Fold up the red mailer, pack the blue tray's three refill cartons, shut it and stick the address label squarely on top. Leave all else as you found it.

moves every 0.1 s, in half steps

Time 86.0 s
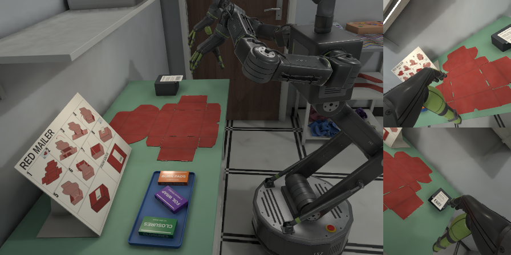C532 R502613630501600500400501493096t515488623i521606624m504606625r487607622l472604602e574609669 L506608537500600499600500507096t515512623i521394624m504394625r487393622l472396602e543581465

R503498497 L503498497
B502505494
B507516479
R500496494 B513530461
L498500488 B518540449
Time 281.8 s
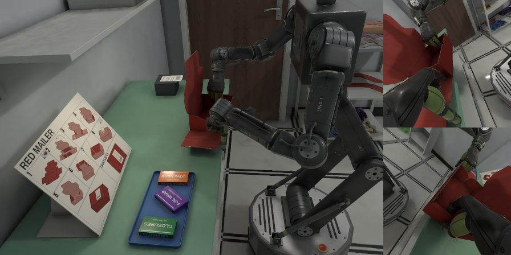C532 R518664564496600504482503402006t516534624i523555624m506555623r490543554l478542550e582626628 L514664493497600507508507401067t515512623i515405626m506456574r490459566l479461559e570630419

hold
hold
Li501501500
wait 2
R504510505497502497500 L503498503i500500501
R507516505496502495500 L501500504502500499500
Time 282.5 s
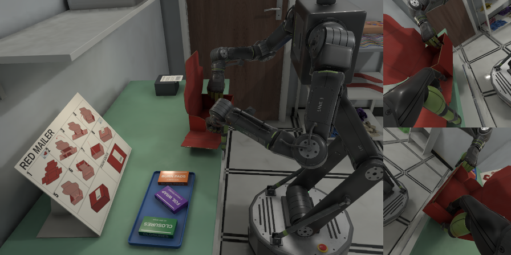C532 R518664564496600503482503402007t516533625i523555624m506555623r490543554l478542550e582626628 L514663493498600507508507401066t515512623i516405627m506456574r490459566l479461559e570630419

R510522505496502493500 L501500507
R511530507 L499500508500500497500i500498499
R511532507498500491500 L504500520499500493500i500495498
R512530508 L510500536500500487500i500493497
L518500543500502484500i500489497
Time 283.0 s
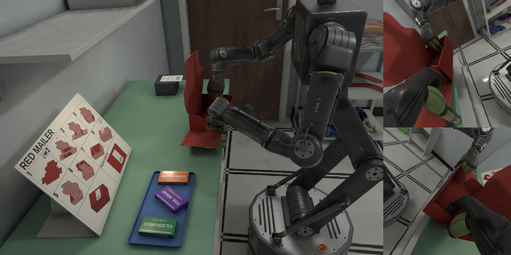C532 R518664564497600503482503402007t515532625i523554623m506555623r490543553l478542550e581626628 L515664497503600508508508401065t515512623i515407627m506456574r490459566l479461559e568631422

L525500542501502486500i500487496
L533500535501502489500i501487495
L537500529501500492500i501489496
L530502519i501490496
L515502508499502498500
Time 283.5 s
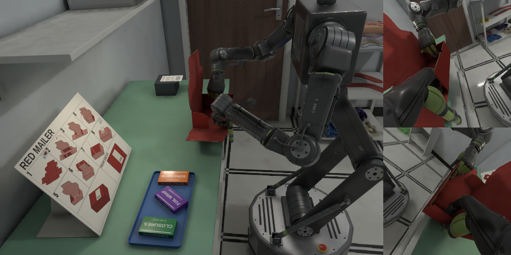C532 R518665564497600503482503402007t515532625i523554623m506555623r490543552l478542550e582626628 L523663505512599510509509401072t515512623i515394623m506456574r490459566l479461559e568634426

hold
Li501495498
L499502498498500510500
L495500497497498521500
L484496487496496527500i500498499
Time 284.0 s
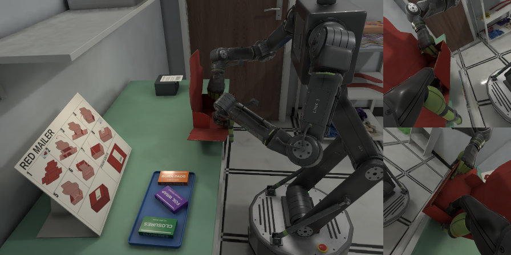C532 R518665564498600503482503402007t515532625i523554623m506555623r490543552l478542550e582626628 L522663505504600509509508401074t516512623i516391622m506456574r490459566l479461559e569633425

L474494475495496528500i500499500
L464490457495496515500
L455486441495494497500i500501500
L466480429497490490500t497500500i500504502
L485476424500484494500i500505502
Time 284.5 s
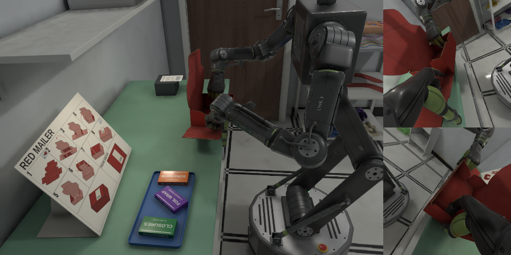C532 R519665565498600503482502402007t515533624i523555624m506555623r490543552l478542550e582626628 L513659491499600505516505401074t515512623i516390622m506456574r490459566l479461559e569628418

L499484446502488499500i500505502
L502492477500494500500t501500500i499506502
L500498497t501500500i499506502
hold
hold
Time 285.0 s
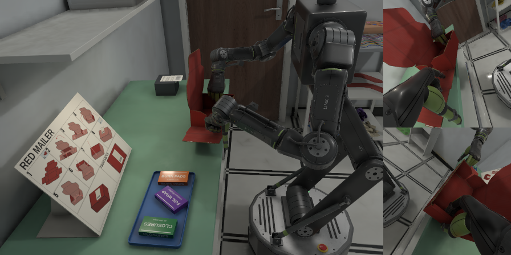C532 R519665565498600503482502402007t515533624i523555624m506555623r490543552l478542550e582626628 L513658486499600506520506402072t515512623i515394623m506456574r490459566l479461559e573625413

Li500504501
Li500504501
Li500505501
Li500505501
Li500505501
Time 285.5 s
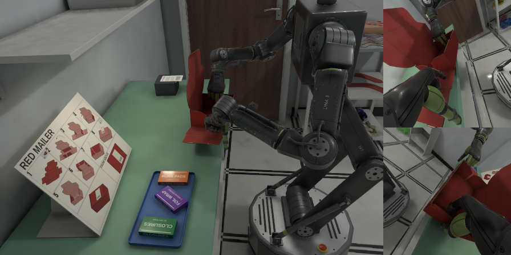C532 R519665565498600503482503402007t515533624i523555624m506555623r490543552l478542550e582626628 L513658486499600506520506402070t515512623i515398624m506456574r490459566l479461559e573625413

Li500506502
Li500506502
Li500507502
hold
Li500505501
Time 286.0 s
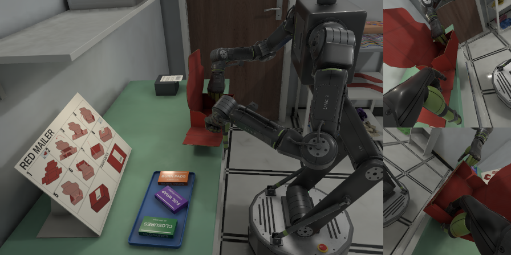C532 R519665565498600503482503402007t515533624i523555624m506555623r490543552l478542550e582626628 L513658486499600506520506402068t515512623i515402626m506456574r490459566l479461559e573625413

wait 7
Li500502500
hold
hold
hold
hold
Li501503501
hold
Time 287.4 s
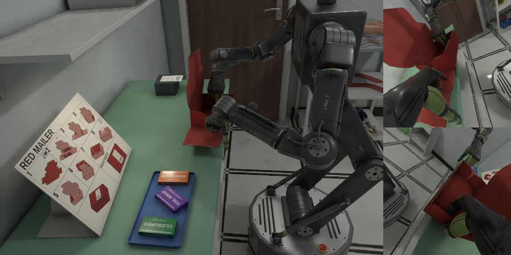C532 R519665565498600503482503402007t515533624i523555624m506555623r490543552l478542550e582626628 L513658486499600506520506402067t515512623i516403626m506456574r490459566l479461559e573625413

Li501504501
hold
hold
hold
Li500502501
hold
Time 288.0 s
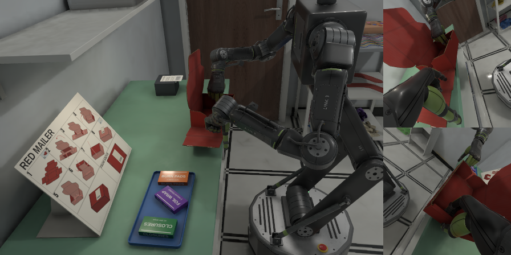C532 R519665565498600503482503402007t515533624i523555624m506555623r490543552l478542550e582626628 L513658486499600506520506402067t515512623i516405627m506456574r490459566l479461559e573625413

hold
Li500501500
Li499500499
Li499499499
Li500498499
Li500499500
hold
